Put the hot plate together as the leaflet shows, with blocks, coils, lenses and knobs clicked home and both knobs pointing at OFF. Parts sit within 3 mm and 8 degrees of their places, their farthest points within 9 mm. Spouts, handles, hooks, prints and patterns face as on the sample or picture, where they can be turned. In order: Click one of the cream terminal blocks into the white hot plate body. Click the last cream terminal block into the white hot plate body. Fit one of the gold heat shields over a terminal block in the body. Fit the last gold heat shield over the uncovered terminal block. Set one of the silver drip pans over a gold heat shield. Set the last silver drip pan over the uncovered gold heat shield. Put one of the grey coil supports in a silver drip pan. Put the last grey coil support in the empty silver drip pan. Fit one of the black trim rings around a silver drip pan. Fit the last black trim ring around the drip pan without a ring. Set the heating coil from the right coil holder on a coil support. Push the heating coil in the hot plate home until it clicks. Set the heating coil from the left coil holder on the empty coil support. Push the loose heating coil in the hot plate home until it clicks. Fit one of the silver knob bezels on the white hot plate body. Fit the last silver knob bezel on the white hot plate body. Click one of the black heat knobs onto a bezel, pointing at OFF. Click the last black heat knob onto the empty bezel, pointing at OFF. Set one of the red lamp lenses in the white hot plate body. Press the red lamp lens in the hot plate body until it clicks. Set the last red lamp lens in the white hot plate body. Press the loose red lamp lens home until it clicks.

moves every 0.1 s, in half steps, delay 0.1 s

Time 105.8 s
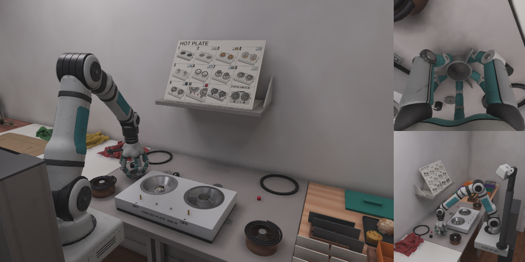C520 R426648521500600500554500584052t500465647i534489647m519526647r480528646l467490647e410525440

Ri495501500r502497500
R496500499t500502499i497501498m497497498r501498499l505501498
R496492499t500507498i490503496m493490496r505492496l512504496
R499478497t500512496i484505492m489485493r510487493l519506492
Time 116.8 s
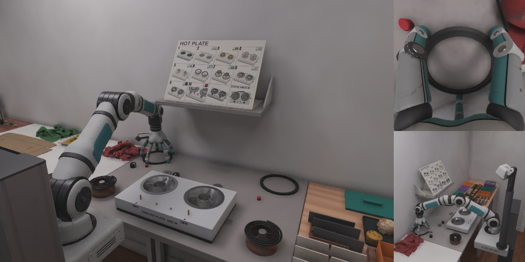C520 R445652573500600500544500590158t500410646i585472646m553573646r447572646l412471646e420559477

Rt500503501i494502501m496495501r505494501l505502501
Rt500504501i499500501m495494501r502498501l502501501
Rt500501501i496502502m498497502r503496502l505502502
Rt500506502i488504503m494493503r507490503l512504503
Rt500511504i482506504m490487505r512484505l519506505
Rt500514504i478507504m487483504r514481504l522507505
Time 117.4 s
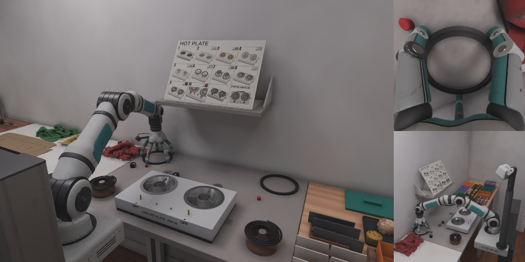C520 R445652573500600500544500590158t500410646i583473646m551570646r449570646l416473646e420559477

hold
Rm488484504
R497496497500502500500
R495482496498504499500
R495464490499506497500
R493450478499506497500
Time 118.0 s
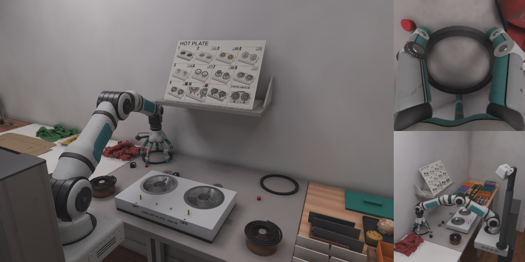C520 R445651573500600500545500589158t500411647i583473646m551569646r449570646l416472646e420559476

R493448455500506496500
R492454429500504494500
R492462405501502492500
R496470390502500490500
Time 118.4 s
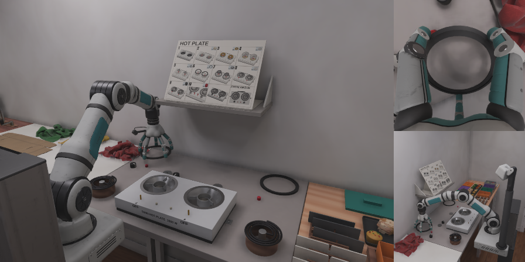C520 R444640563503600500549499587158t500411647i583473646m551569646r449570646l416472646e418546467

R501476381500498489500
R507480379498496493500
R514480382
R522480382499498502500
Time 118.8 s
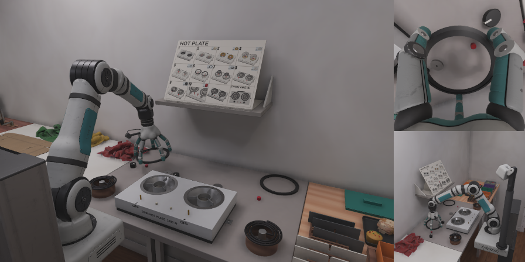C520 R445634538510600501547494588158t500411647i583473646m551569646r449570646l416472646e414528446

R526480384498498506500
R529480383497498508500
R532482384497498508500t500512504i478506505m489485504r512482505
R532484384498498506500
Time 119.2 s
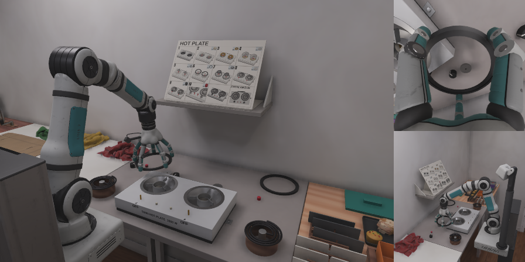C520 R451629512506600501546496589158t500411647i583473646m551569646r449570646l416472646e413519425

R530492392498498506500
R528502402498498506500
R522514423
R516528446497500501500
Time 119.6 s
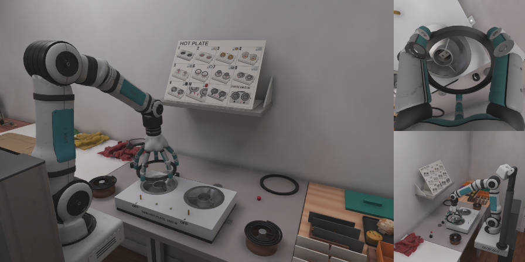C520 R459627487501600501545498590158t500411647i583473646m551569646r449569646l416472646e408516408

R507534469497500501500
R500532487
R499520497
R496508499
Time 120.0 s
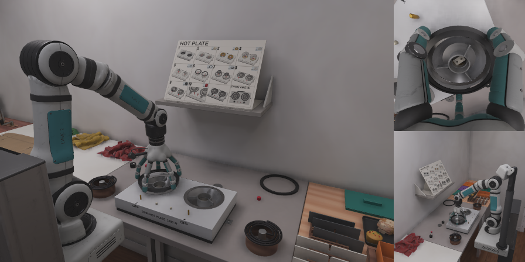C520 R461634479500600501544500590158t500411647i583473646m551569646r449569646l416472646e409516407

Ri478505504l522506505
hold
hold
hold
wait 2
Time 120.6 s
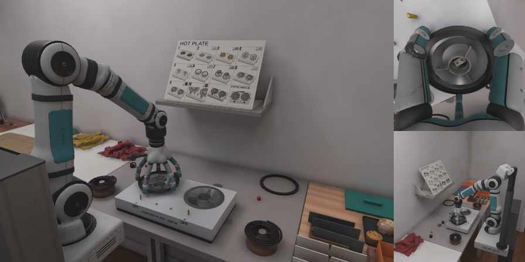C520 R461634479500600500544500590158t500411647i583472646m551569646r449569646l416472646e409516408

hold
hold
R495502502
hold
R497500501
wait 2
R496506500
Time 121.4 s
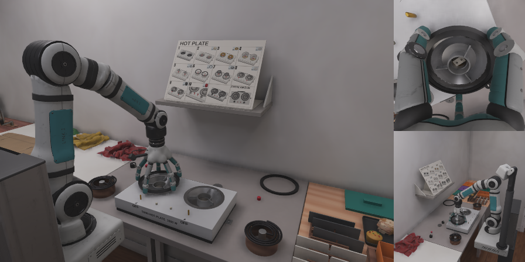C520 R462634480500600500544500590158t500411647i583472646m551569646r449569646l416472646e409516408

R496516500497500501500
R496516500
R497510501499500502500
hold
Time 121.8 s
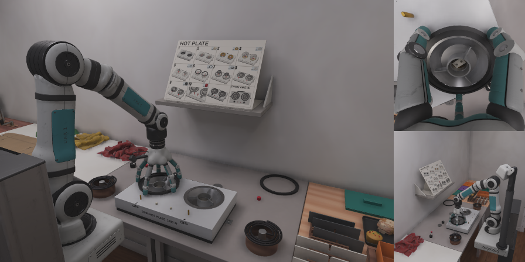C520 R462637480499600499544501590158t500411647i583472646m551569646r449569646l416472646e410517410

hold
Rt499512503m490486504r512484504
Rt500505502i490502503m495494502r506492503l510503503
R496504500t500499500i501500500m500501500r500500501l499500500
Rr499500500
Rm500501500r500501500
Rt500500499i500500501m500501500r500501500l500500501
Rt500499499i501499500m501501500r499501500l499500500
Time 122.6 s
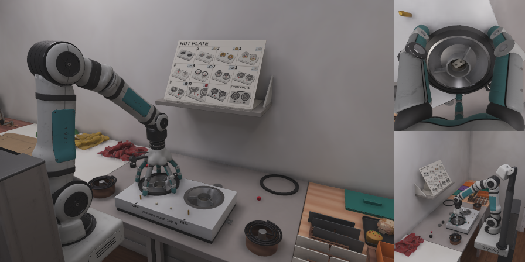C520 R461637480499600500544501590158t500408646i585472646m552570646r447571646l414471645e410517410

Rt500495497i505498499m504505499r497505499l495498498
Rt500492495i508498496m507510495r494510495l491498495
R496492499t500490494i510498494m509513492r491514492l489497494
R496480499t500490493i510498493m507511492r490515489l490498494
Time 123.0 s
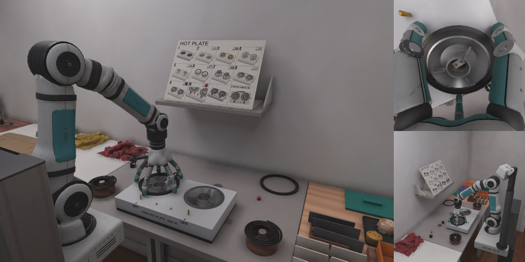C520 R462637480499600499544501590158t500404643i589470645m555575645r445575645l410470644e411517411

R496466499t500494496m504506495r496507494l494499496
R496458500t500498498m501501498r500501498
R496464500r502498501
R496476500r501498501l500500499
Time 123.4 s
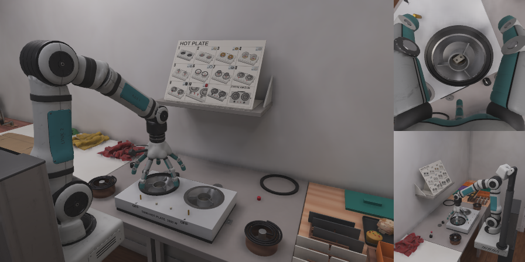C520 R462629480499600499544501590158t500395637i599468638m562584638r438586637l401468638e408516407

hold
R497498501
hold
hold
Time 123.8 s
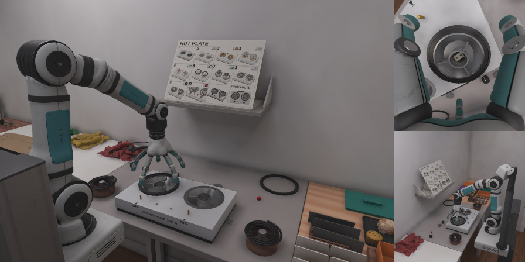C520 R462627480498600499544501590158t500395637i599468638m561584638r439585637l401468638e407516406

B500499500
B499494500
B499485500
B498474500
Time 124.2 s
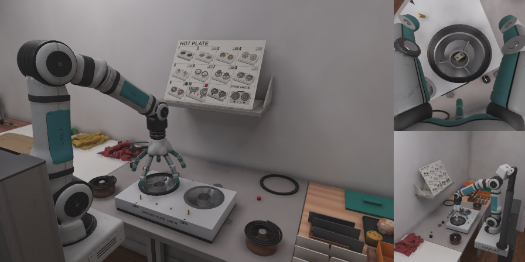C520 R463627479499600499544501590158t500395637i599468638m561584638r439585637l401468637e408516405

B497463501
B496454501
B495448501
B495443500
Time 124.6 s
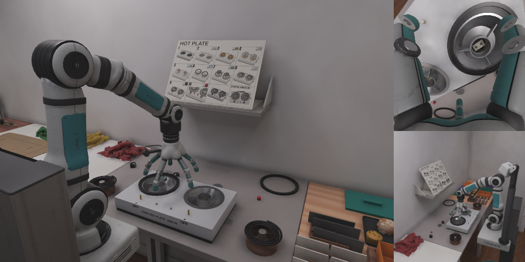C520 R478627470498600499544501590158t500395637i599468638m561584638r439585637l401468637e421516397

B494440500
B493438500
B496438501
B497441501
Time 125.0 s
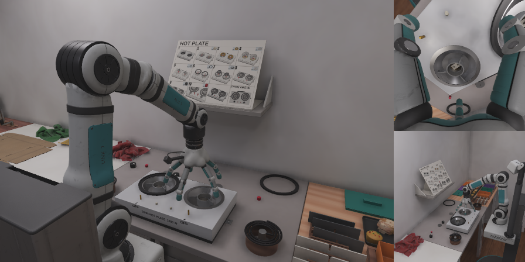C520 R500627455499600500544501590158t500395637i599468638m561584638r439585637l401468637e446516387

B496446501
B495452501
B495459501
B497468500
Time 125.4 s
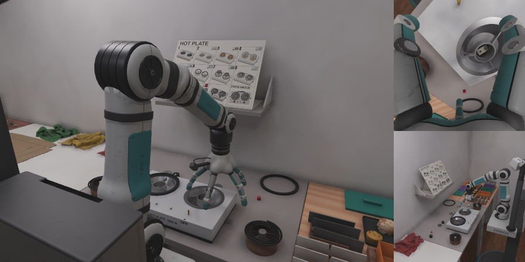C520 R520627444499600499544501590158t500395637i599468638m561584638r439585637l401468637e468516375

B498478500
B499491501
hold
hold
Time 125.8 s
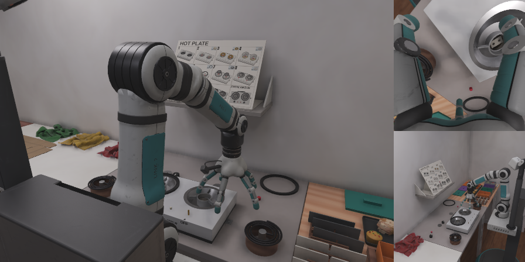C520 R527627441499600499544501590158t500395637i599468638m561584638r439585637l401468637e476516368

hold
R501502503
hold
hold
R507502511t500501501i498500501m499499501r501499501l501500501
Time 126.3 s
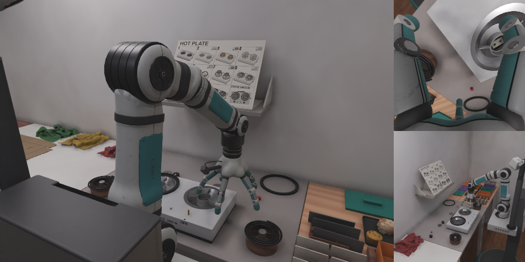C520 R527627440499600499544501590158t500395637i599468638m561584638r439585637l401468637e476516368

R518504521t500505504i495501504m497496504r503496504l504501504
R534510536500502500500t500508506i492503506m495493506r505493506l508502506
R551512551502502501500t500505503i496502503m497496503r503496503l505501503
R567514567502502501500t500504503i495502504m496495504r503495504l506502504
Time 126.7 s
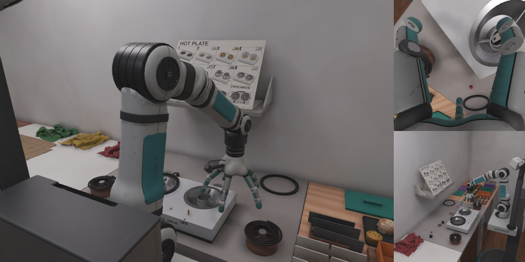C520 R530627442499600499544501590158t500398640i596468640m560582640r440583639l403469639e479517373

R578518578502502501500t500503502i496501502r502497502
R582522584504502500500t500503502i497501502m498498502l503501502
R584524584504502500500i494502502m497496502r503496502l505502502
R584526584505502498500t500507503i488504505m493490505r507490505l512504505
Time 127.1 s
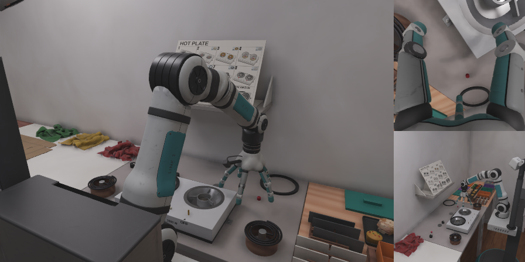C520 R545631458497600500545501589158t500404644i591471644m556577644r444577643l409470644e492523389

R584528584t500500499i499500500m499499500r500501500l501500500
R581528586504500495500t500499500i504499499m502503499r498503499l497499499
R579530587505498493500t500497499m504505497
R577530586505498493500
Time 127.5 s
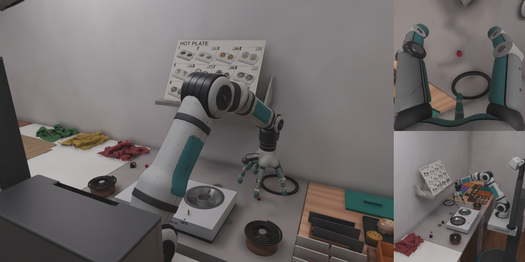C520 R567637478498600503546498589158t500407644i586472646m553573646r446575645l414472646e507536405

R575530585505498493500
R566526576504498495500
R552522560504500495500
R536514541504500495500
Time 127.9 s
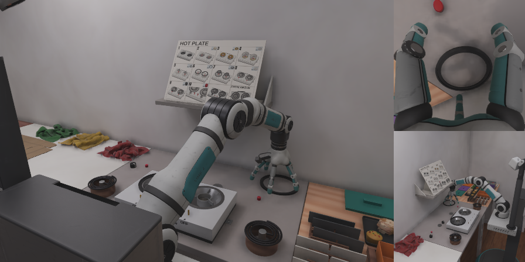C520 R583643496502600506545494589158t500406644i590471645m555576644r445576645l411471645e518554418

R520508527
hold
R500502504
hold
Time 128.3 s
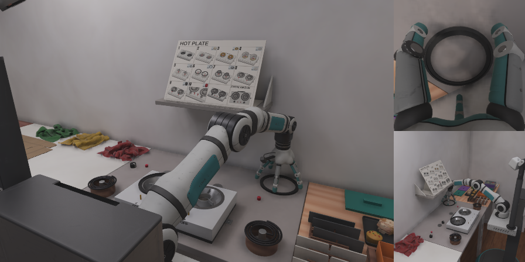C520 R588646502503600507544492589158t500406644i590471645m555576644r445576645l411471645e521563422

hold
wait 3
R501500503
hold
hold
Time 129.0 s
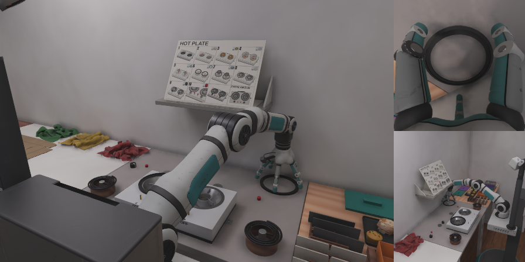C520 R589645503504600507544492589158t500406644i590471645m555576644r445576645l411471645e521563422

hold
R501514503495500502500
R504528506490500505500
R502532505490500505500
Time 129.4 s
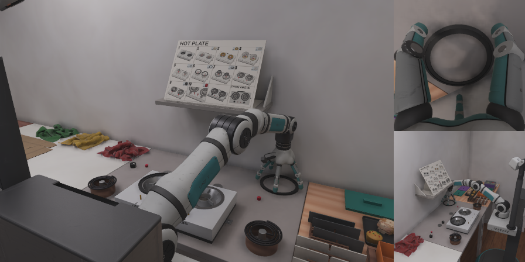C520 R589647503502600505545495589158t500406644i590471645m555576644r445576645l411471645e522566423

R499524504494500504500
R497516501497500501500
R497510501
R497504501
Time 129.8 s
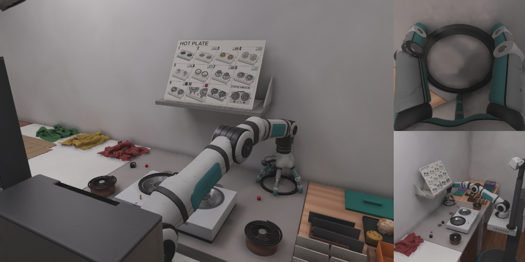C520 R590652503500600501545499590158t500406644i590471645m555576644r445576645l411471645e524574426

hold
hold
Ri500500499
hold
R498504499t500501500i500499499l499500499
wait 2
Ri500500501
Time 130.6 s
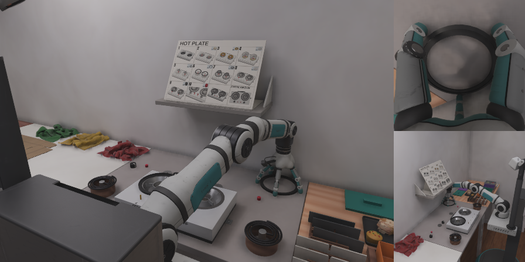C520 R589652503500600500544500590158t500406644i590471644m556576644r445577644l410471644e524574426

Rl500499500
Rt500502501i501500500r502497502
Rt500505502i497501501m498497502r504494502l503501502
Ri494502502l504501502
Rt500504502m498497502l504501502
Ri497501502m497497502l505501502
Ri497501502m497496501r504495501
Rt500504501i494502501r504494501
Rt500505501i496501501r504494501
Ri501500500m496495501r501499501
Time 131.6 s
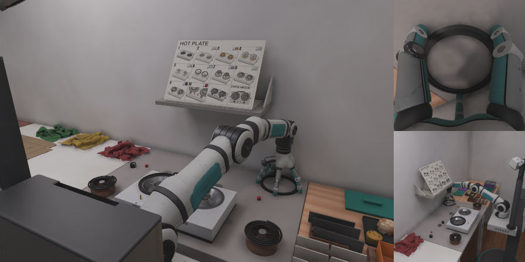C520 R589652503500600500545499590158t500408645i587472646m553572646r449570646l413472645e524574426

Rt500501501m496494501
Rt500501501i496501502m499498501r502498501l499500500
Rt500508503i489503504m496494503r506492503l505502502
Rt500514504i483505505m492489504r510486503l512504504
Rt500517505i479507506m489484505r512482504l518505506
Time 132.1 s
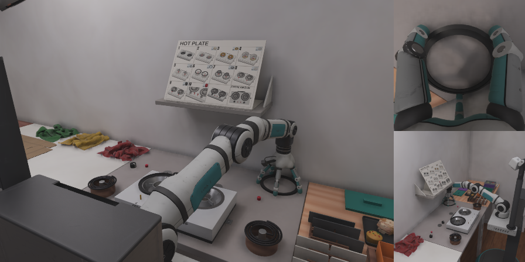C520 R589652503500600501545499590158t500409646i585472646m551570647r450569646l414472646e524574426

Ri480506505r512483504l515504505
Rm490485504l514504504
R499504502t500515504
R497490501
R493474495
R479456482503500503500
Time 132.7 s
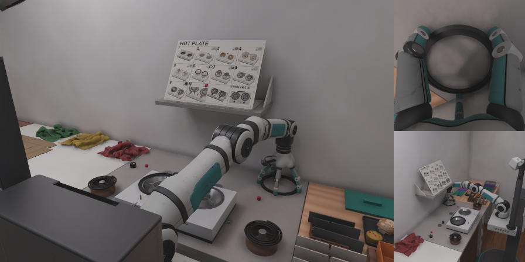C520 R589652503500600500544500590157t500410646i584473647m550569647r450568646l416473647e524574426

R463446467507500505500
R448452455507500505500
R438466447507500505500
R433474445507500505500
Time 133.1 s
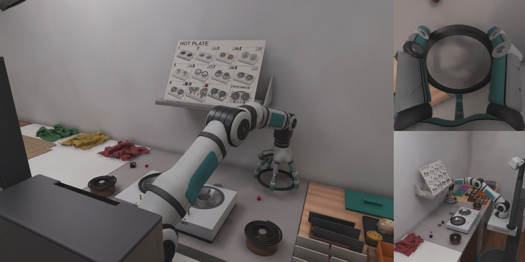C520 R584642498498600504545497589157t500410646i584473647m550569647r450568646l416473647e519556418

R419474438507500505500
R405474435505500504500
R393472437499500502500
R385474442496500500500i482505504m492484504r513483504
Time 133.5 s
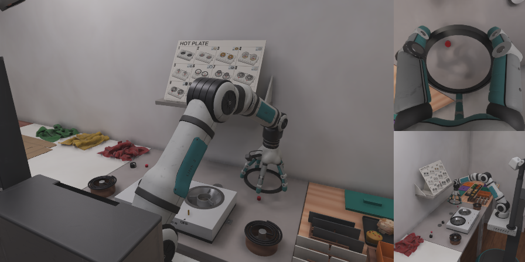C520 R565635483495599511545493589157t500410646i584473647m550569647r450568646l416473647e506535404

R380476449492500499500
R379478453491500497500
R377482457491500497500
R379486459490500498500
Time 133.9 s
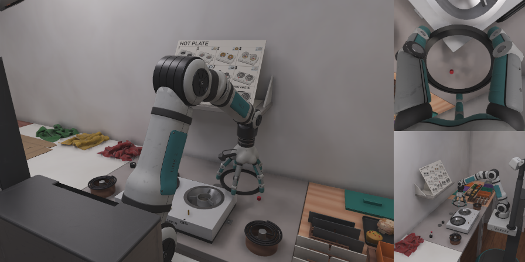C520 R539629470497600507545495589157t500410646i584473646m550569647r450568647l416473647e489523390

R384494461492498499500
R394504465492498497500
R416520473
R444534484496500500500
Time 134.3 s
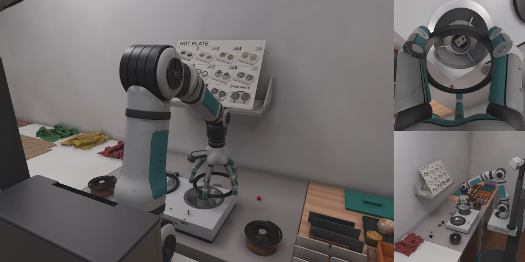C520 R514627460500600502544498590157t500410646i584472646m550569647r450568647l416473647e478518377

R472536494r512482504l513503504
R489532500
R496520500
hold
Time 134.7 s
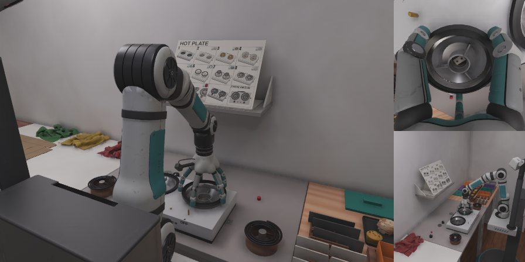C520 R506634458500600501544499590157t500410646i584472646m550569647r450568647l416473647e477517377

hold
hold
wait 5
R500500504
Ri482505505l513502504
